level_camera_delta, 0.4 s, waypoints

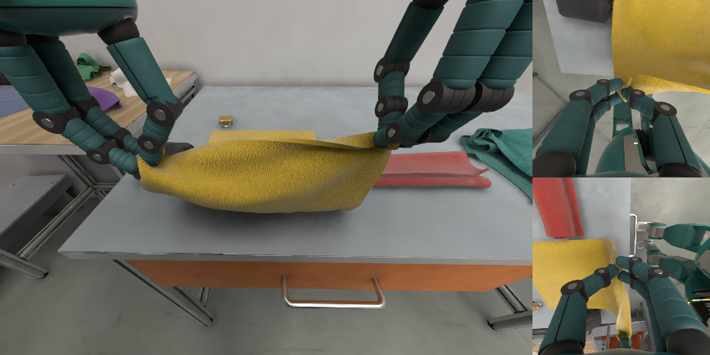R 115 76 141, 0 100 -5, 1 -5 -100, 0, tips 0 -12 144, 12 0 146, -12 1 145. L -120 95 140, 1 100 0, 100 -1 1, 0, tips 0 8 146, 12 -5 147, -12 -4 147. Base. Head 0 43. Camera 401, 0 68 73, 100 0 0

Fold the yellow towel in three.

R500530508490501501500t500525486i500480488m500483490 L501525509500499503500t500473483i500523488m500522488 B500500500 E500499
